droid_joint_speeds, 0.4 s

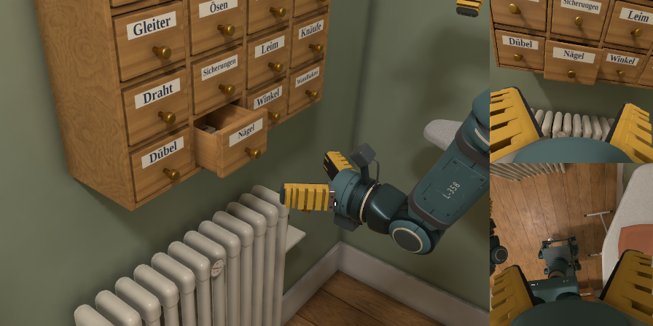R joints -19 25 -16 66 -13 91 5, 575 -218 250, 0 0 -100, 0 -100 0, 87. L joints -18 50 -13 111 10 -69 -14, 698 89 22, 100 0 0, 0 -100 0, 87. Torso joints 113. Camera 327 695 476, 54 -66 -52, -77 -64 1

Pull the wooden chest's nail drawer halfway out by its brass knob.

done
